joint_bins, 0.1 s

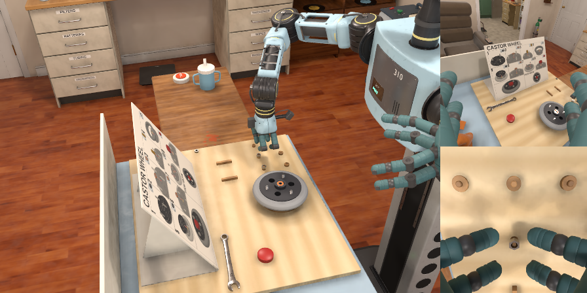R joints 77 57 -96 120 75 -79 -25, 389 -192 51, 0 0 -100, 0 100 0, 23, tips 19 -20 109, 19 19 109, -19 20 109, -19 -19 109. L joints -4 48 72 134 -68 91 -90, 334 345 445, 78 -56 -28, -55 -83 11, 112, tips 19 66 131, 19 -66 131, -19 -66 131, -19 66 131. Torso joints 741. Base. Camera 721 883 942, -14 -78 -62, -98 21 -4

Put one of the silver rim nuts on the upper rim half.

124 126 126 125 124 132 128 53 128 128 128 128 128 128 128 128 128 128 128 128 128 128 128 128 128 128 128 255 128 128 128 128 128 128 128 128 128 128 128 128 128 128 128 128
